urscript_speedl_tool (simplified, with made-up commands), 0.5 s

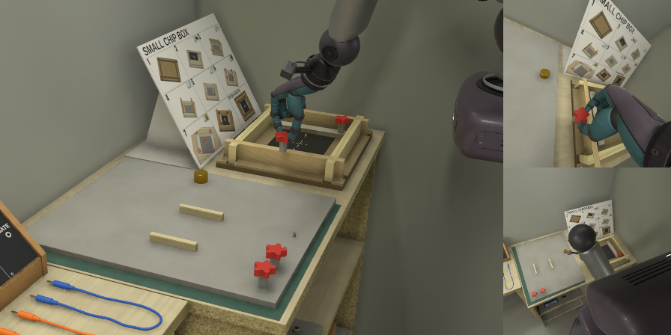R 93 504 1313, 0 100 1, -64 0 77, 11, tips 15 29 124, 15 64 125, 7 45 63, -10 43 56, -22 42 51. Base. Camera 630, 2 41 91, 100 -4 0

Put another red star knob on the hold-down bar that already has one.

speedl(in_tool([-0.185, 0.209, 0.004, 0.02, 0.00, -0.10]), a=5)
rq_move(255)
set_thumb([0.002, 0.019, -0.007])
set_index([0.004, -0.019, -0.008])
set_middle([0.000, 0.000, 0.000])
set_ring([0.000, 0.000, 0.000])
set_little([0.000, 0.000, 0.000])
set_base([0.000, 0.000, 0.000])
